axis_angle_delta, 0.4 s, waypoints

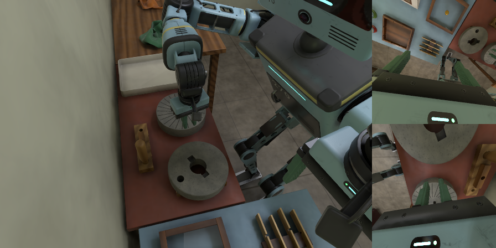R 469 -76 132, 0 -1 -100, 100 2 0, 23. L 472 350 426, 0 0 -100, 0 -100 0, 110. Base. Camera 679 363 751, -25 -56 -79, -91 42 -1

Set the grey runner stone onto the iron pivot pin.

right position: 1.9 9.3 -0.8; rotation: 0.08 -0.02 1.00 8.9; gripper: 2.0
left position: 0.0 0.0 0.0; rotation: -0.99 0.12 -0.01 0.1
base: 0.0 0.0 0.0
